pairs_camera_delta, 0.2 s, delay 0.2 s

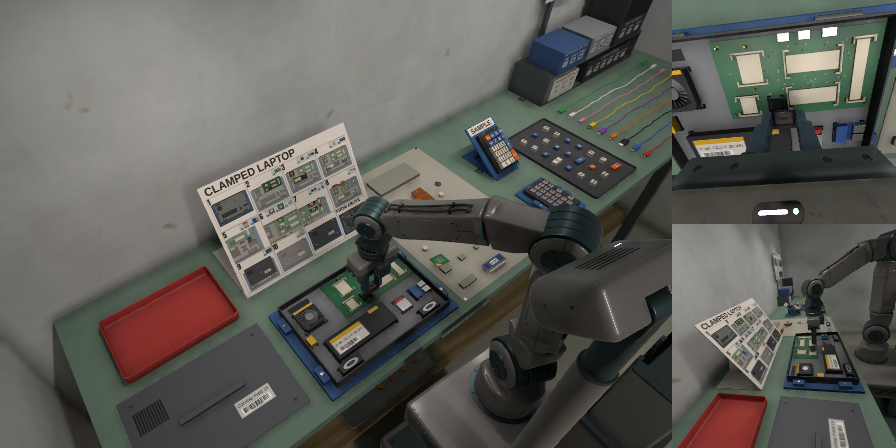R 83 142 1114, 3 69 73, 81 -45 39, 29. Base. Camera 986, -2 -68 -73

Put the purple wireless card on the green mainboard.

position x=-46 y=+33 z=+2 rotation rx=-3.7 ry=+1.2 rz=-2.0 grip=-29 | base forward=+0 left=+0 turn_left=+0.0
